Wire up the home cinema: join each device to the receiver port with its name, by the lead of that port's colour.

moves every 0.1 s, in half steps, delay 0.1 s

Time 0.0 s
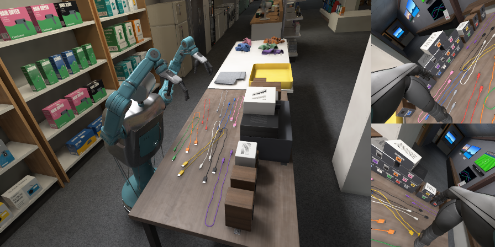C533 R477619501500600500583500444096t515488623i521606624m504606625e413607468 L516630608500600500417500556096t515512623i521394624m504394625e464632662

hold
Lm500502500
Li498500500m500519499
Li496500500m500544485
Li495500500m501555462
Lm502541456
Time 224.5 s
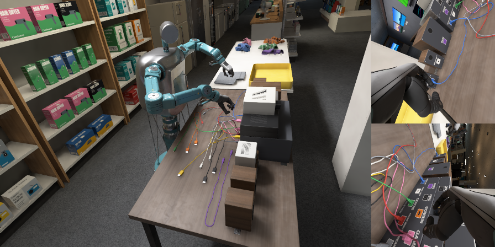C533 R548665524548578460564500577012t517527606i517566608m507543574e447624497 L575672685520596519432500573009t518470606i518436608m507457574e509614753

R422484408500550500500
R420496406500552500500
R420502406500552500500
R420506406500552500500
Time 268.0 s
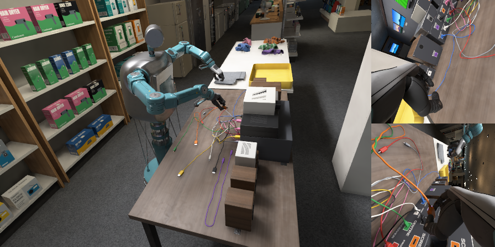C533 R543668541559578479534500594006t519532608i518561609m507545563e451619486 L552672668520596519431500572008t517469606i518436608m506456574e486613735

R547538486
R541536487
R531526489
R517514493
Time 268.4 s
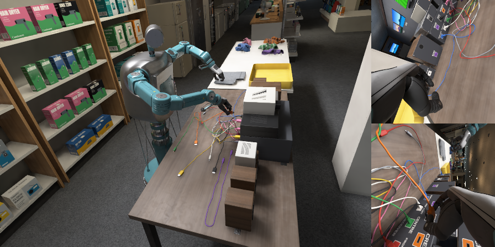C533 R552676538559578479534500594006t519532608i518561609m507545563e457623490 L552672668520596519431500572008t517469606i518436608m506456574e486613735

hold
hold
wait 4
R498500500
hold
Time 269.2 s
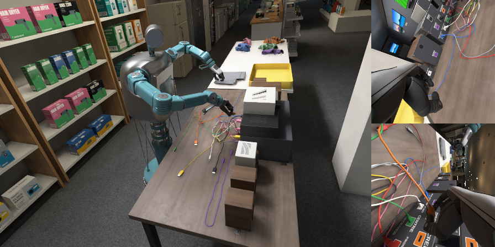C533 R554677538559578479534500594006t519532608i518561609m507545563e458624491 L552672668520596519431500572008t517469606i518436608m506456574e486613735

hold
R500500500500498500500
hold
R500502500 L500500496t500504500i499497499
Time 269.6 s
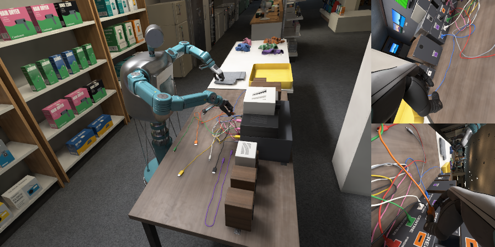C533 R554677538559578479533500594006t519532608i518561609m507545563e458624491 L552672668520596519431500572008t517469606i518436608m506456574e486613735

R503512490498500502500 L498500480502504498500t500510502i499492500
R508524479498498502500 L499502458504508496500t498514501i499487500
R512532473498496502500 L499502436507512491500t498513502i498487502
R514534469496496502500 L497502420509516489500
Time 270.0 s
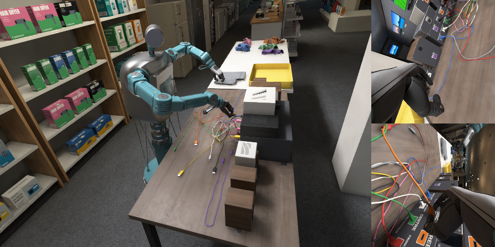C533 R554679536559578479533501595006t519532608i518561609m507545563e458625491 L552672664522595520433500574021t517478608i517428608m506456574e489615734

R518530470496496502500t501528480i506472477 L496502406511522485500
R524524472496496502500 L496504396513526483500i500499500
R526516478496496504500 L493506392512530479500
R527508484 L495504390512534475500
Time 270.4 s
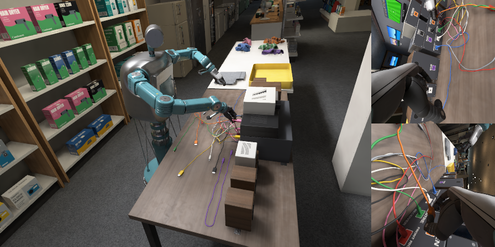C533 R558686530558579479530504595006t518532608i518561609m507545563e460629494 L552673644535591523445500584033t515486609i515420610m506456574e503627723

R523502490498500500500 L493504392512536473500e554542421
R517500493 L493504392510536471500
R514498495 L495504392508538471500
R510500497 L495504392508540469500
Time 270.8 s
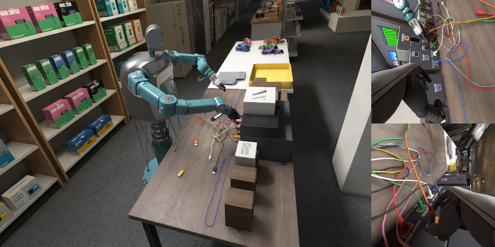C533 R563687527557579478529505596006t516532607i518561609m507545563e464630497 L552673621557580519468500595033t515486609i516420610m506456574e515637707

R508500497 L493504392505540467500
R510498495 L493506394502538470500
R510496497504500498500 L495506394500538470500e515518437
R510496497506500498500 L497506394498536470500e513514437
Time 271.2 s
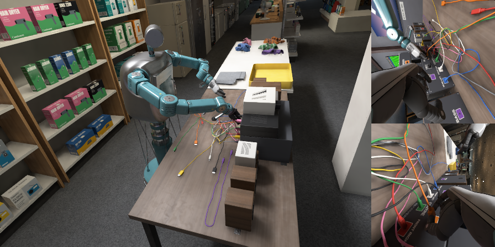C533 R564687527557579478529506596006t517532607i519561609m507545563e465631498 L552673597577564503497500600033t515486609i516420610m506456574e520644691

R510500497502500500500 L497506392496534472500
R508504497494500500500 L497506392494534476500
R508504495490502501500e510484505 L497508394494530478500
R507504491490502503500e510484505 L498510398492526481500
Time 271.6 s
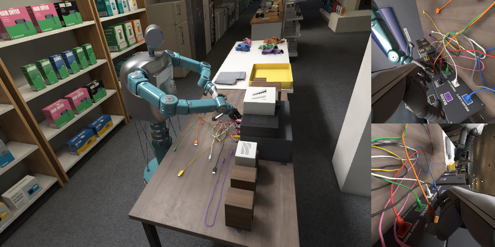C533 R564687527557579479528505596006t518532607i519561609m507545563e465631499 L551674573586546481522499597033t515486609i516420610m506456574e523647677

R505496492498500500500e504494502 L496512408493522485500
R505494490506500498500 L499512420495516490500
R507496493 L501510436498508496500
R510498497 L500508452
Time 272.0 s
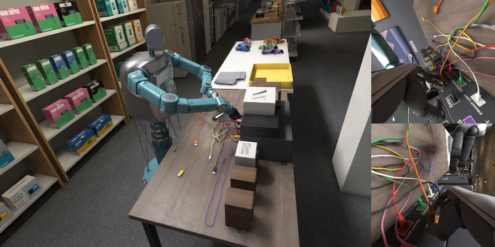C533 R564687527557579478528507596006t517532607i519561609m507545563e465630499 L551675552587535465537500593033t515486609i516420610m506456574e522650662

L500504474
R510498499
L502502500500500500500
hold
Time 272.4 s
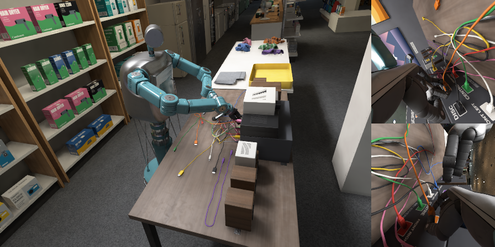C533 R564687527557579478528506596006t517532607i519561609m507545563e465630499 L551676545587534464538500592033t515486609i516420610m506456574e521651656

L502502500
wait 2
R502498498
R496498498
R494500500
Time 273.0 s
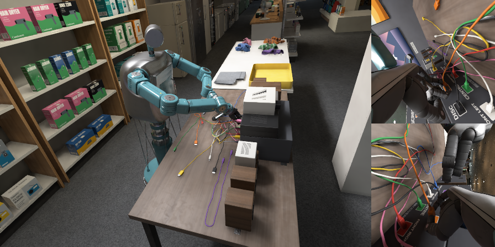C533 R564687527557579478529506596006t516532607i519561609m507545563e465630498 L551676545587534464538500592033t515486609i516420610m506456574e521651656

hold
R494498500500502500500t505527481i506472475
R496500498500504500500
R500500496
